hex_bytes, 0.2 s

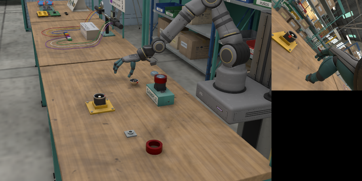R -53 551 1380, -38 92 3, -92 -37 -14, 58, tips 12 4 104, 20 75 106, 5 75 105. Base. Camera 653, 1 42 91, 100 -2 0

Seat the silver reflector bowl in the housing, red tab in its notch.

66F66D7C682D76F99545B800800800800800800800800800800800800
